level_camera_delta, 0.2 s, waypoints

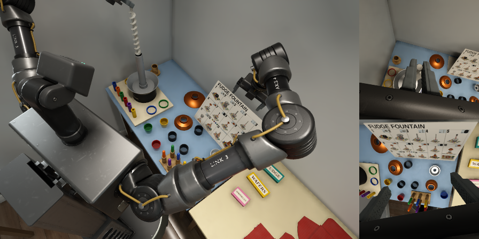R 305 646 534, -3 97 23, 77 17 -61, 110. L -203 488 940, 55 71 44, 62 0 -78, 10. Base. Camera 1867, 3 83 55, 100 -4 0

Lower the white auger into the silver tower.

R500500500 L502515499500500500490 B500500500
